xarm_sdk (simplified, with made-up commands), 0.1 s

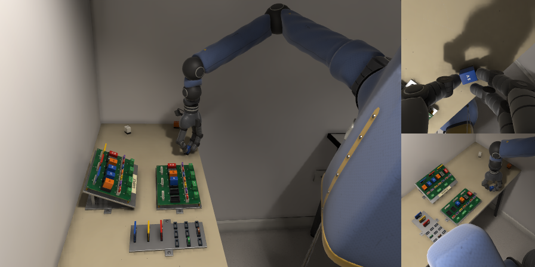R 699 -382 40, 1 -3 -100, -39 -92 2, 20, tips 0 -24 176, 15 23 178, -15 14 178. Base. Camera 312 745 748, 25 -84 -47, -94 -32 7
arm.set_servo_cartesian([699.2, -382.3, 40.1, 178.6, -1.0, -22.7])
arm.set_gripper_position(111)
arm.move_thumb(0.0, -23.8, 176.5)
arm.move_index(15.2, 22.8, 178.4)
arm.move_middle(-15.2, 14.4, 178.3)
base.move(0.0, 0.0, 0.0)

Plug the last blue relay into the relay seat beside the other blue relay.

arm.set_servo_cartesian([699.3, -382.4, 40.1, 178.6, -1.0, -22.7])
arm.set_gripper_position(90)
arm.move_thumb(0.0, -23.4, 176.0)
arm.move_index(15.2, 21.7, 178.3)
arm.move_middle(-15.2, 9.0, 178.3)
